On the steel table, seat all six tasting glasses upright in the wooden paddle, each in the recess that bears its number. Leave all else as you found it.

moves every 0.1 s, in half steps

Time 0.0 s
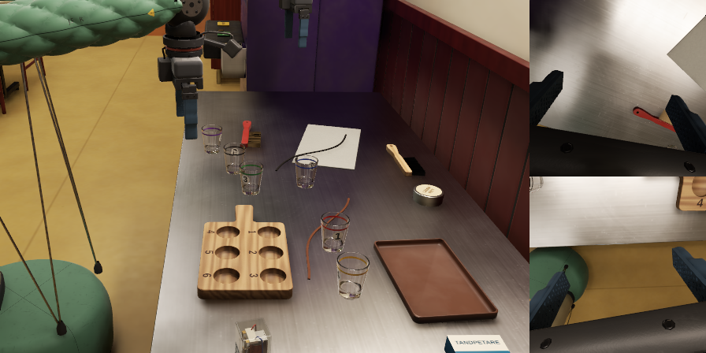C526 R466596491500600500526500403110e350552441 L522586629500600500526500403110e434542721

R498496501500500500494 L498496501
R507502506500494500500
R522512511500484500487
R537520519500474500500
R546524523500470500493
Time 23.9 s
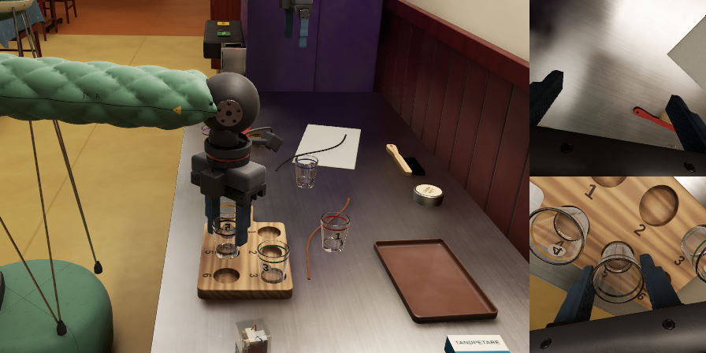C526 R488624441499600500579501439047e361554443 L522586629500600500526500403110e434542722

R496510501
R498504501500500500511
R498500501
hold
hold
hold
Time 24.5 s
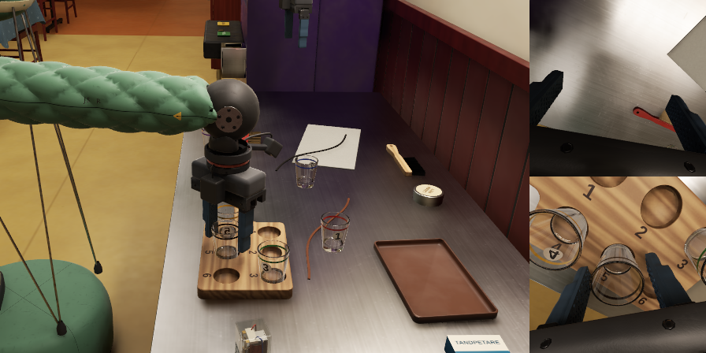C526 R488626441499600500579501439058e362555443 L522586629500600500526500403110e434542721

hold
hold
R496470501
R499444506
R509422525
R519422550500500498503
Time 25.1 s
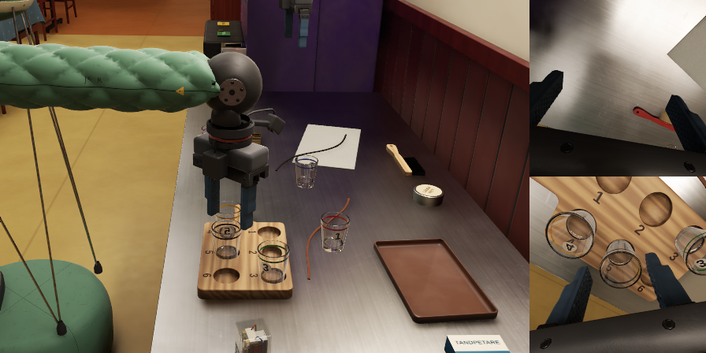C526 R490615444500600500579500439058e362552442 L522586629500600500526500403110e434542722

R534438576
R542466592
R550482604
R550492604500500500504
R548496603
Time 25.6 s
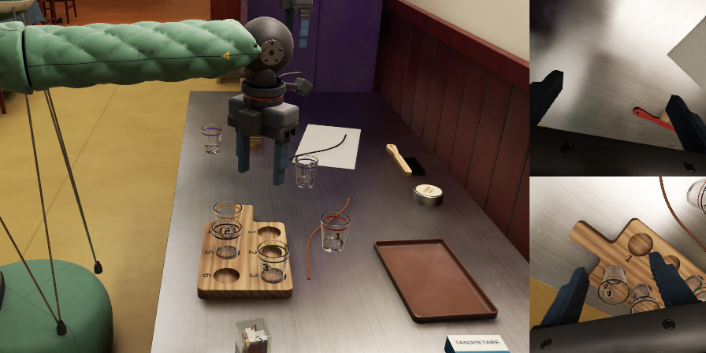C526 R502609468500600499579500439065e375551444 L522586629500600500526500403110e434542721

R548494603
R546494605
R546496603500500498504e578556561
R548500603
R548504602
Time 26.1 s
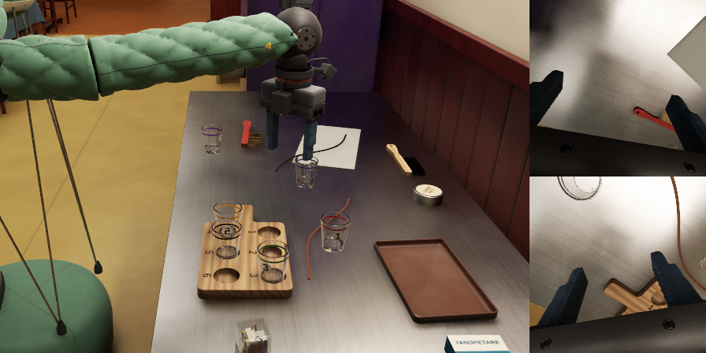C526 R516609495500600499579499439069e392561455 L522586629500600500526500403110e434542721

R548512602
R544520594502500499503
R529528568
R517530543
R504518517
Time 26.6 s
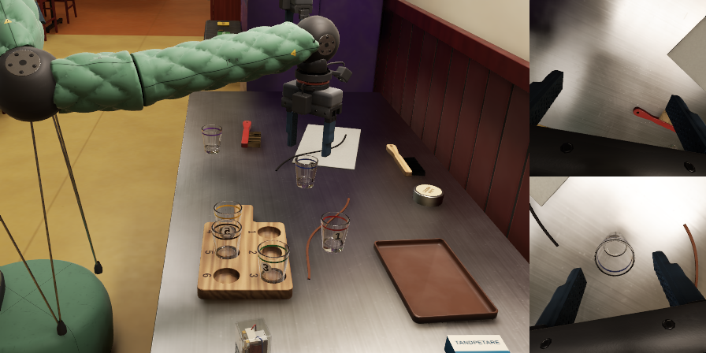C526 R525616513500600500579500439072e405570468 L522586629500600500526500403110e435542721

hold
R496498499
hold
hold
hold
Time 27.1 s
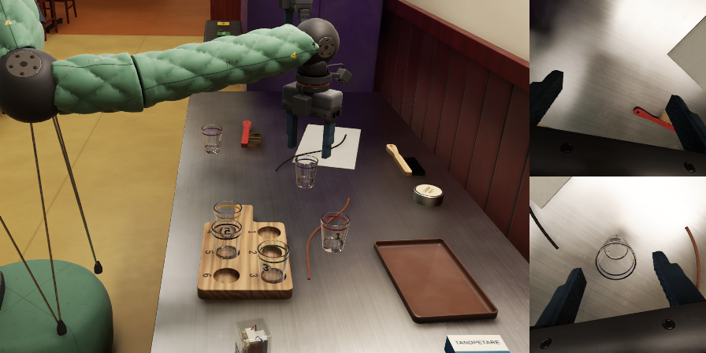C526 R525616513501600500579500439072e405571469 L522586629500600500526500403110e434542722

R495518503
R493538503498500501500
R491548502
R496540499500500500460
R496526499500500500460
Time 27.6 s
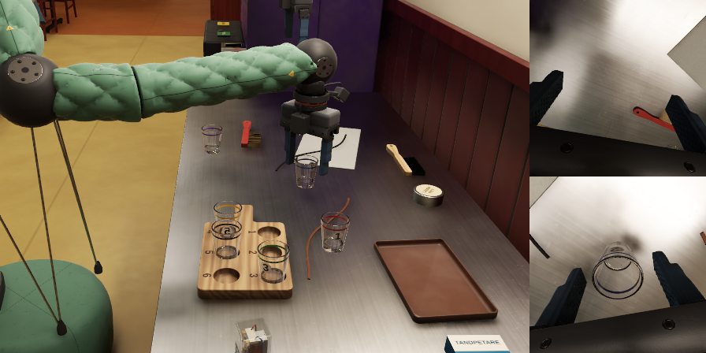C526 R524627513500600500579500439070e404574471 L522586629500600500526500403110e434542721

R498510501500500500460
R498500501500500500460
R498498501500500500490
R498498501500500500490
R498498501500500498490
hold
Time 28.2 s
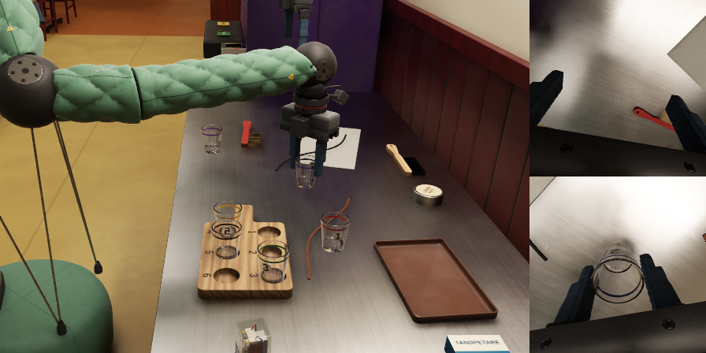C526 R524627513500600500579500439047e404574471 L522586629500600500526500403110e434542721

R496498501500500500500
hold
R498498501
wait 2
R498474500
R497448497
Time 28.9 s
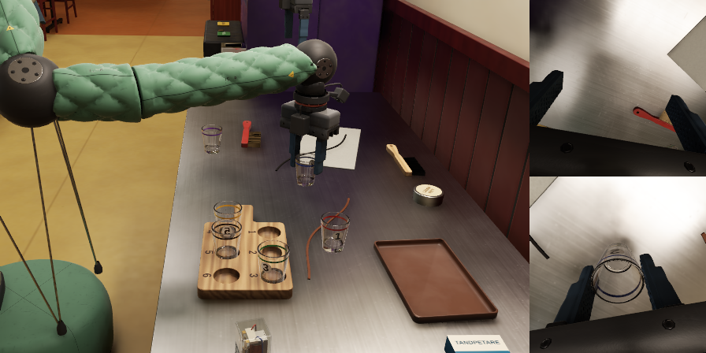C526 R524625513500600500579500439047e404574471 L522586629500600500526500403110e434542721

R493420486
R488408471
R482416445
R477438421e483466465
R473464405e473470465
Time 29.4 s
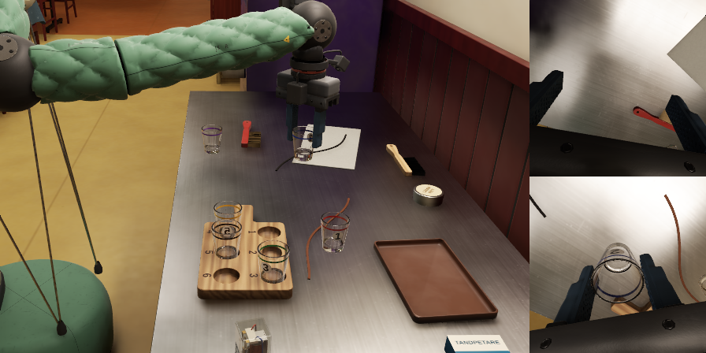C526 R521606500500600500579500439047e401564461 L522586629500600500526500403110e434542721

R472482399
R471492397
R472496399
R472498399
R471498397
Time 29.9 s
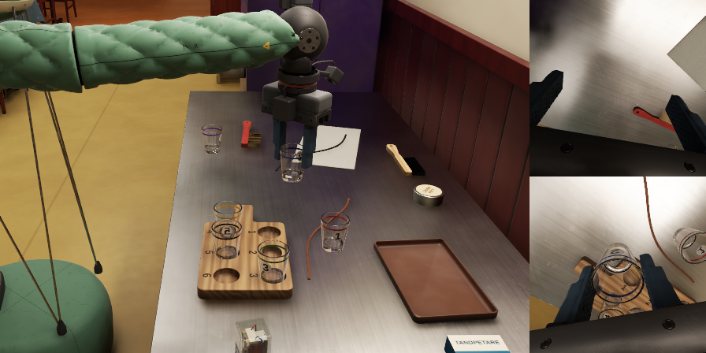C526 R514606473500600500579500439047e390554450 L522586629500600500526500403110e434542722

R470498399
R471496397
R472496401e480486487
R471498405
R477498423
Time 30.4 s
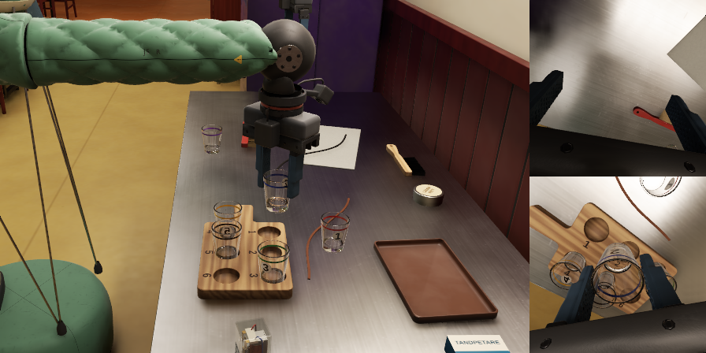C526 R507606447500600500579500439047e380546443 L522586629500600500526500403110e434542722

R483496449
R489496475
R494494492
hold
hold
R495496503500500498500
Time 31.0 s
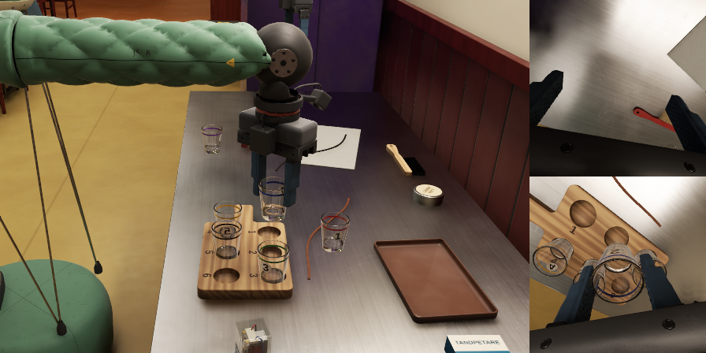C526 R506606441500600500579500439047e378545442 L522586629500600500526500403110e434542722

hold
R495508503
R495528503
R493550503502500500500
R496562501
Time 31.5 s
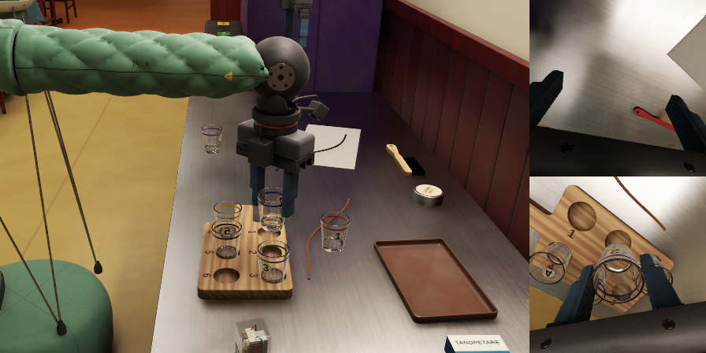C526 R505613442500600501579500439047e378548443 L522586629500600500526500403110e434542722

R496556501
R496542501
R496526501
R495520503
R496514501
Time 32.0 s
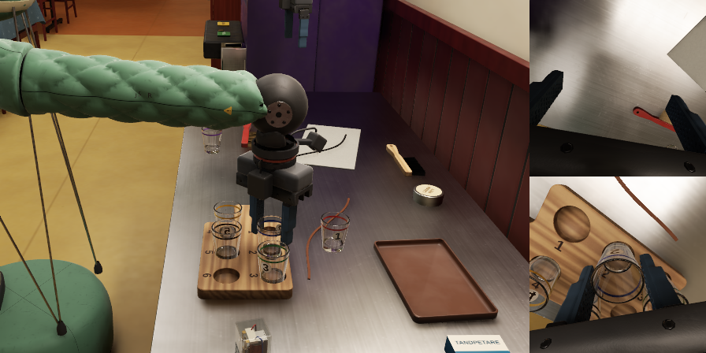C526 R505624442500600501579500439047e378553445 L522586629500600500526500403110e434542722

R496508501
R498500501500500498511
R496500501
hold
hold
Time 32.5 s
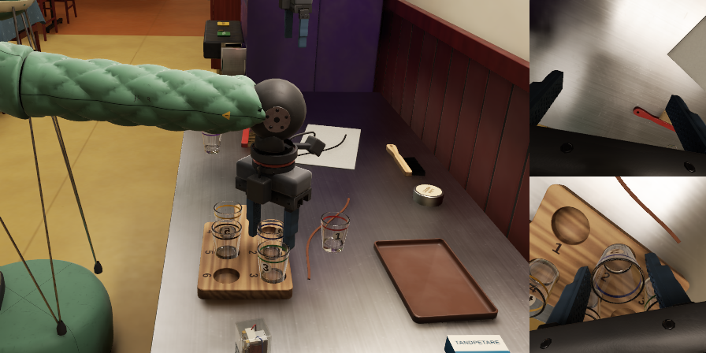C526 R505626442501600501579500439058e378553446 L522586629500600500526500403110e434542721

hold
hold
hold
hold
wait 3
R498476501
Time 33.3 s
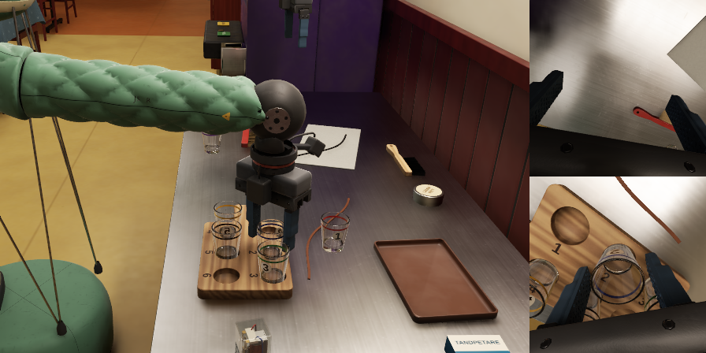C526 R505626442501600501579500439058e378553446 L522586629500600500526500403110e434542722

R500454502498500500503
R516438510
R537438519500500500507
R557454528e579494522
R567480532500502502505
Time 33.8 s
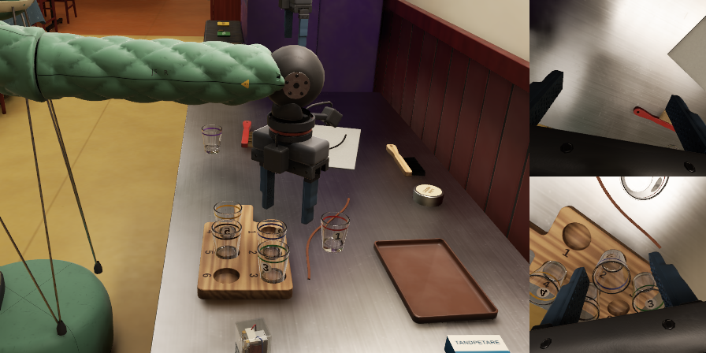C526 R513614445501600501579500439065e385549446 L522586630500600500526500403110e434542722

R572494533
R576500536
R563506531
R542512522498500500500
R522510511
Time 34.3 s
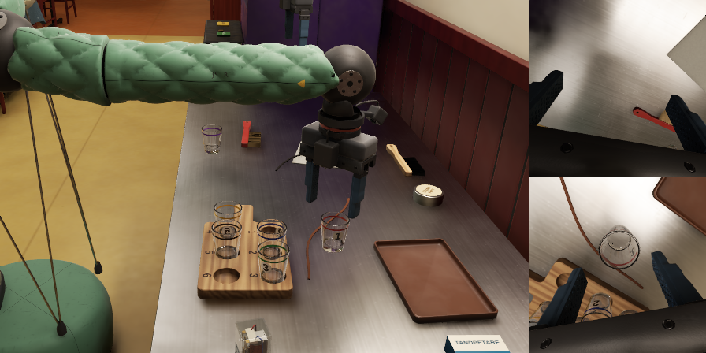C526 R531616452499600500579501438070e403554456 L522586629500600500526500403110e434542722

R507504506499500498503
hold
hold
R496496501500500500500
hold
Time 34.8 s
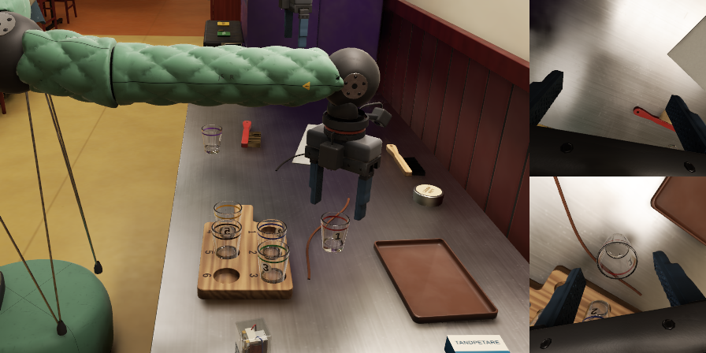C526 R532617453500600500579500438073e404555457 L522586629500600500526500403110e434542722

hold
hold
hold
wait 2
R494496499
R495496497
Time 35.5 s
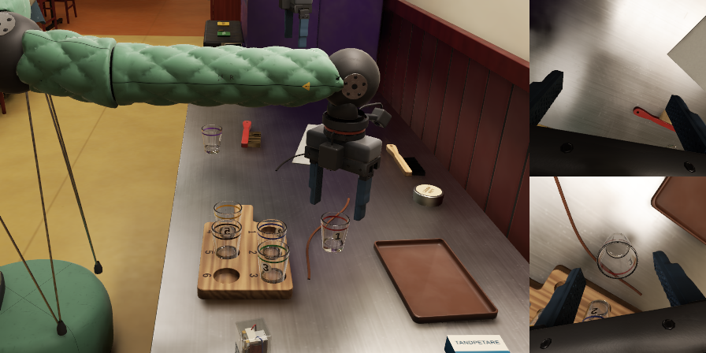C526 R532617453500600500579500438073e404555457 L522586629500600500526500403110e434542722

hold
hold
hold
R495516503
R495536505
R495548505
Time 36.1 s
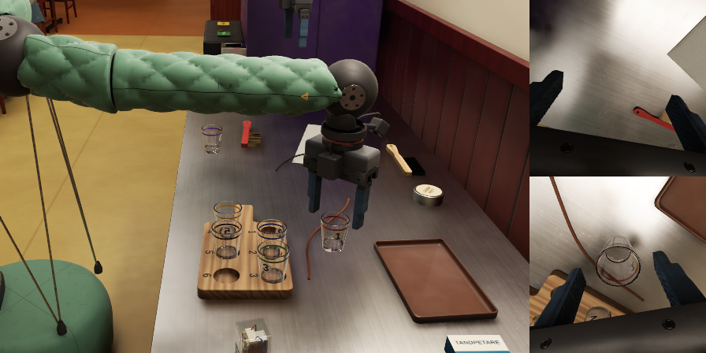C526 R532622453500600500579500438073e404557458 L522586629500600500526500403110e434542722

R498540501500500498460
R498524501500500498460
R496508501500500500460
R496500501500500500460
R496500501500500500490
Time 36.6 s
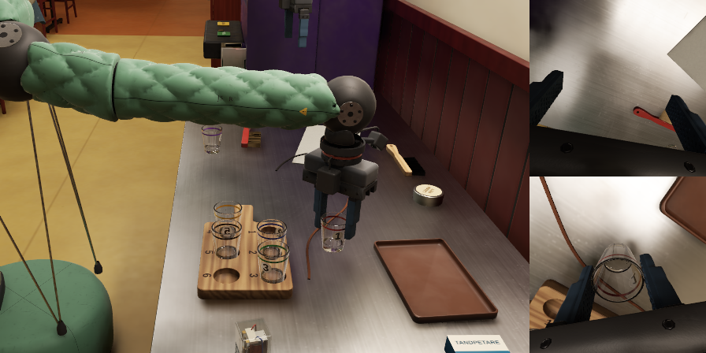C526 R532627453500600500579500439047e405559460 L522586629500600500526500403110e434542722

R496500501500500500490
R496500501500500500490
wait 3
R496476501
R494450501
R487418501
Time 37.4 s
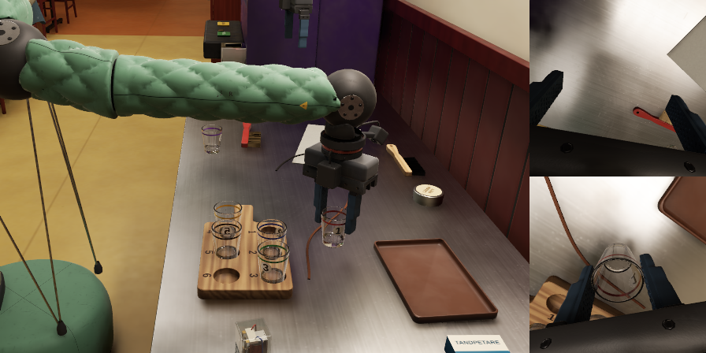C526 R532623453500600500579500439047e404557458 L522586629500600500526500403110e434542722

R472406504
R447412508
R422436511e451458454
R413468513e444460456
R415488511e444494475
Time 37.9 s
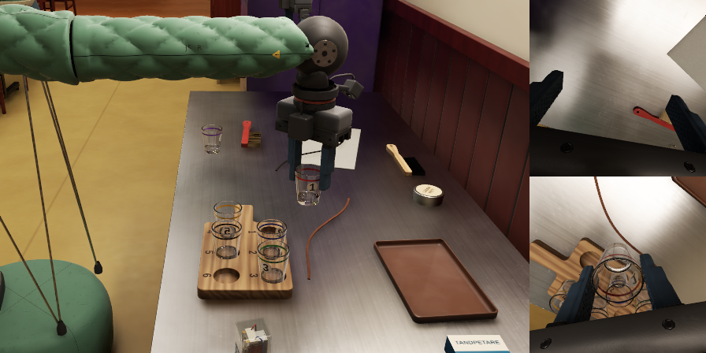C526 R518606455501600499579499439047e390545445 L522586629500600500526500403110e434542722

R424500511e449532497
R436502510e461532501
R455500506
R477498503
hold
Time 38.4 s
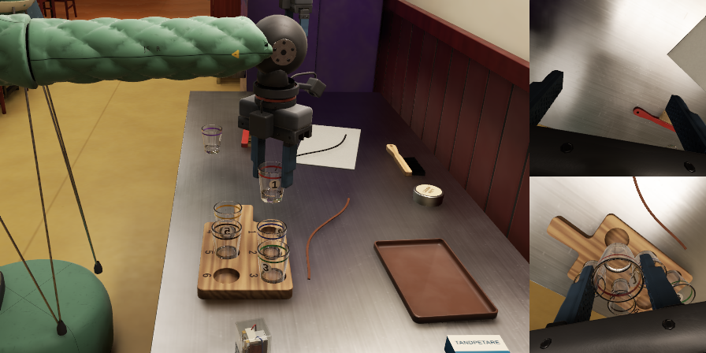C526 R505606458500600500579500439047e378548443 L522586630500600500526500403110e434542722

R496494501
hold
R494506501
R494526501
R494546499
R494560499
